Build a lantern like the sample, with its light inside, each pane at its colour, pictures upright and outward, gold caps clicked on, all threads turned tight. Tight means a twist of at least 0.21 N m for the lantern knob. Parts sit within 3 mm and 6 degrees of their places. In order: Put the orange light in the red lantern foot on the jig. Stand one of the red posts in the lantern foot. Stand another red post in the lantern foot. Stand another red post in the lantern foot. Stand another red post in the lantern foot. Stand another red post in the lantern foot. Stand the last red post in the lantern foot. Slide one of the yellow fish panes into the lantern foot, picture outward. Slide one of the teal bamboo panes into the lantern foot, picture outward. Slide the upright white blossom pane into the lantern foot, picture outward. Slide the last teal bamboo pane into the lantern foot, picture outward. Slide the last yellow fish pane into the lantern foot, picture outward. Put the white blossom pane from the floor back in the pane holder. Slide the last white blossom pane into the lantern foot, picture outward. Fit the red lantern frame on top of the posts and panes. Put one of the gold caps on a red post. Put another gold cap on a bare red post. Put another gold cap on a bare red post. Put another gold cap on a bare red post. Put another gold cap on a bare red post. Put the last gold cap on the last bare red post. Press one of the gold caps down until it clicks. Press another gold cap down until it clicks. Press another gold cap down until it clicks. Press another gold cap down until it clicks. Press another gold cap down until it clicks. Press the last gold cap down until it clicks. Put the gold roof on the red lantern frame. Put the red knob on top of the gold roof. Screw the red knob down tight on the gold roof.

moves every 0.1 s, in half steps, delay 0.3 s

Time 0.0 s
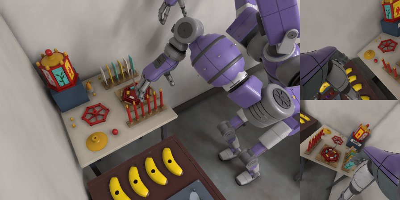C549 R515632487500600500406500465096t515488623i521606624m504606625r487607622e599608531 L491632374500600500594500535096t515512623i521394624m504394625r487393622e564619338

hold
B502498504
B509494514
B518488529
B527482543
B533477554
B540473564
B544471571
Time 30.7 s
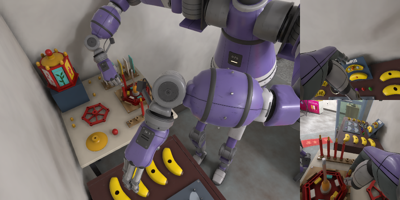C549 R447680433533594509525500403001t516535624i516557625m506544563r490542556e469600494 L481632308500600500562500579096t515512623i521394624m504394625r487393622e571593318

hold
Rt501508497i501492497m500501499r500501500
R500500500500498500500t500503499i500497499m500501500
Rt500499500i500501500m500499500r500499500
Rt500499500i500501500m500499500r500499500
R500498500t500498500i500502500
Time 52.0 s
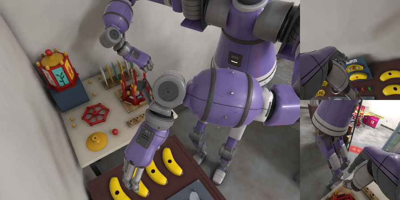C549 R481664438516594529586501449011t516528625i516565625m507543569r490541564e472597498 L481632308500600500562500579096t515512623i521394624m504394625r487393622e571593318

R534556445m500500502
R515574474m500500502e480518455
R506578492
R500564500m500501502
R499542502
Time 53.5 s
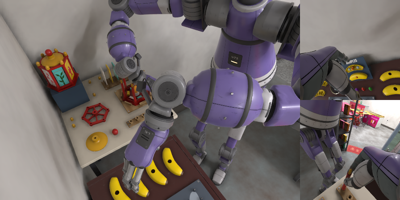C549 R494683416517594530587500450003t515534625i515561625m507543574r490540566e459605476 L481632308500600500562500579096t515512623i521394624m504394625r487393622e571593318

R500492500t501509497i502491497m500500497r500500497
R500472500t501512496i502488496
R498454504t501511496m500500497r500500497
R485462515t501512496m500500497r500500497
R470480531m500500497r500500497
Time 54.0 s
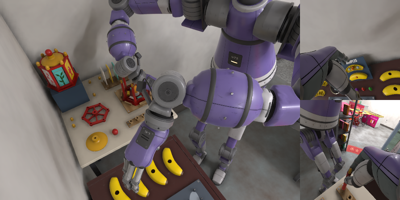C549 R494681416517594529586500449000t515537625i516560625m507544573r490540564e459605476 L481633308500600500562500579096t515512623i521394624m504394625r487393622e571593318

R454496542m500500497r500500497
R450508546
R456512542m500500497r500501497
R470510531
R484506517m500500497r500501498
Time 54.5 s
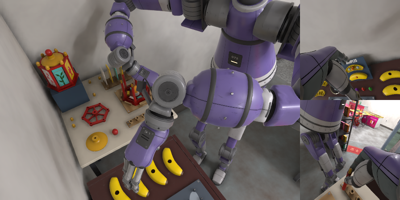C549 R487675423517594529586500449000t515537624i516559625m507544568r490540560e462602484 L481632308500600500562500579096t515512623i521394624m504394625r487393622e571593318

hold
Rm500501497r500501499
R501500498
hold
hold
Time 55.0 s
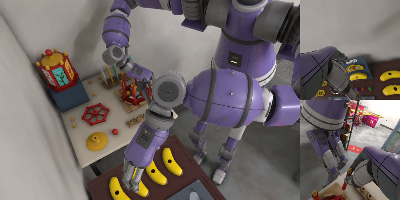C549 R481677429517594529586500449000t515537624i516559625m507544565r490542557e465601488 L481632308500600500562500579096t515512623i521394624m504394625r487393622e571593318

R484500508
R469500517
R470502520
R479502515
R488504508
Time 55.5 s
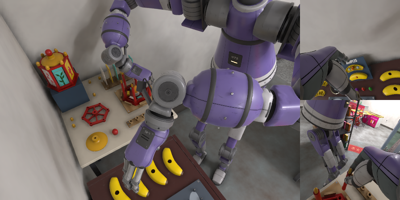C549 R479677430517594529586500449000t515537624i516559625m507545563r490542556e465601488 L481632308500600500562500579096t515512623i521394624m504394625r487393622e571593318

R495508502
R497512501
R497514501
R500510500
hold
